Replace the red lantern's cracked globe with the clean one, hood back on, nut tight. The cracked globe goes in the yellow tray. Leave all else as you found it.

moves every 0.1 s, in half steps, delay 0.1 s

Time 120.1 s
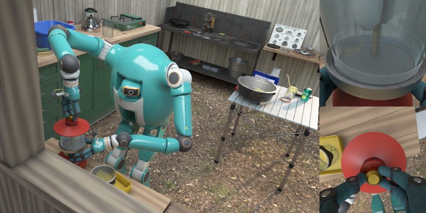C529 R427655498500600500427500568020t500480646i512518647m488519647e393591565 L426703498405526483482501598076t500547645i512458647m488449647e555694523

R501500498500492500500t500497500i500504500m500504500
R501502498500486500500t500496500i500505500m500504500
R502502501500476500500
R502502501500464500500i500502500
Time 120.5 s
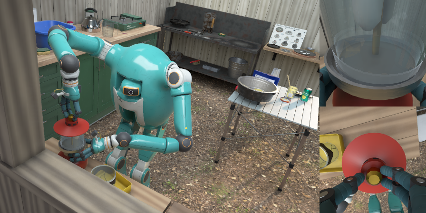C529 R427655498500600500421500562028t500476646i512522646m488522647e393592565 L426703498405526482482501598076t500547645i512458647m488449647e555694523

R500500500500438500500
R500500500500412500500e496508499
R500500500501400498500
R500500500501398498500t500505500i500496500m500495500
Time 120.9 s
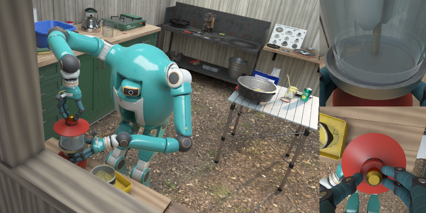C529 R427655498500600500401500515031t500475646i512523646m488523647e392594564 L426703498405526482482501598076t500547645i512458647m488449647e555694523

R500502500500398500500t500506500i500495500
R500500500500404500500t500506500m500495500e496510500
R500500500500440500500t500506500i500495500m500495500
Rt500501500i500495500m500499500
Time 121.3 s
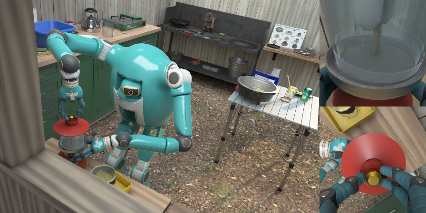C529 R427655498500600500414500448022t500480646i512519646m488519647e391597564 L426703498405526482482501598076t500547645i512458647m488450647e555694523

R500502500500496500500i500495500
Rt500507497i500497499m500495498
R500502500500504500500t500517493i500491496m500488496
R500500500500528500500t500521492i500488495m500485495
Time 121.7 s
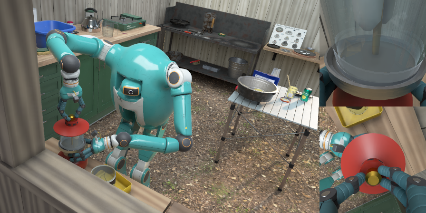C529 R427655498500600500417500445019t500481646i512517647m488518647e391597564 L426703498405526482482501598076t500547645i512458647m488449647e555694523

R498500499500552500500t500519492i500488495
R498500499500564500500t500519491i500487495m500484494
R496500499500562500500t500522490i500486494m500483493
R496500499500540500500t500524489i500484494m500481493e503488503
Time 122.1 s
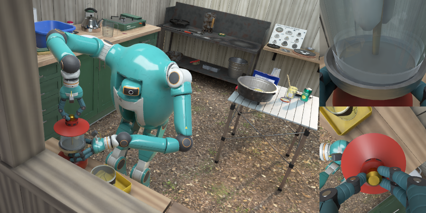C529 R427655498500600500402500478017t500482645i512515646m488518647e391596564 L426703498405526483482501598076t500547645i512458647m488449647e555693523

R496498500500516500500t500525488i500484493m500480492
hold
hold
Rt500513495i500492497m500489497 Lt500487499i500511499m500509501
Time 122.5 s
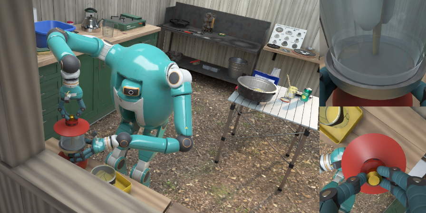C529 R427655498500600500401500489017t500482645i512515646m488518647e392595564 L426703498405526483483501598076t500547645i512458647m488449647e555693523

Rt500499500i500499500m500499500 Lt500501500i500501500m500500501
R497498501500500500500t500498500i500501500m500501500 Lt500501500i500499500m500499500
R497494501t500498500i500503500m500503500 Lt500502500i500497500m500498500
R499474504t500498500i500504500m500504500 L499502502t500503500i500496500m500496500
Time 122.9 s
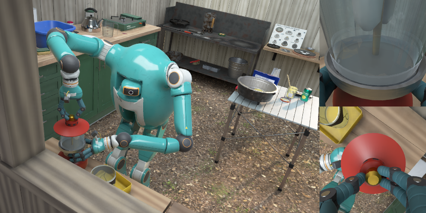C529 R427655498500600500401500489021t500479646i512517646m488519647e391595564 L426703498405526483482500598080t500549645i512456647m488448647e555693523

R499448508497500501500t500494499i500509500m500508500 Lt500508500i500488500m500492500
R494436532487496501500t500486499i500515500m500513500 Lt500514500i500483500m500484499
R489440562477492504500t500488499 L504498501t500511500
R482454585470488506500t500493500 L521492506m500495499
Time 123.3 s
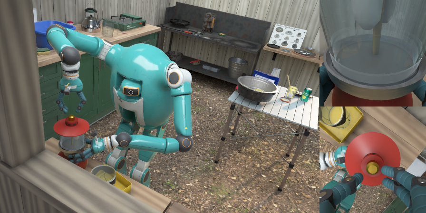C529 R426645502499600493401498487040t500470645i512527646m488528647e386587573 L426703498405526482482500598103t500559646i512443647m488436647e555694523

R484468592466484506500 L546486509m500504500
R485476595466484506500e432478622 L570478512501500498500m500506500
R485478595466484504500 L587470514501500496500
R485478595466484504500 L591458507502500488500
